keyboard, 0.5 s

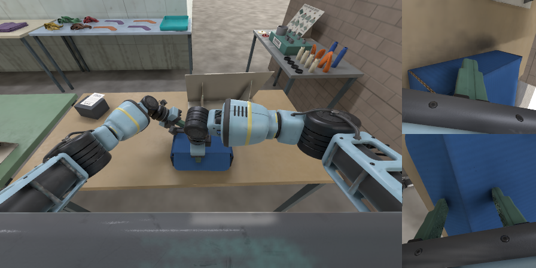R -10 511 354, 0 98 20, 1 -20 98, 66. L -71 543 526, 72 68 13, 70 -70 -14, 0. Base. Head 0 49. Camera 1434, 0 75 66, 100 0 0

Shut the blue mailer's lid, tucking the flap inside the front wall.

R> f14 k9 x1
